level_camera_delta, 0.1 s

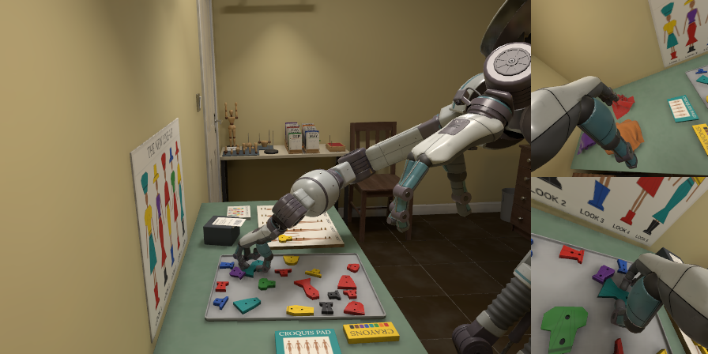R -53 642 1190, -2 100 2, -89 -3 46, 11, tips 24 36 133, 26 80 135, 9 55 80. L 277 242 640, -2 100 -1, 93 3 36, 119, tips 22 14 152, 30 -130 154, 6 -130 154. Base. Camera 645, -1 26 96, 100 2 0

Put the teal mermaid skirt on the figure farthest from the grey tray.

R501499502500500500489t501505499i500496499m500500500 L499500500 B500500500
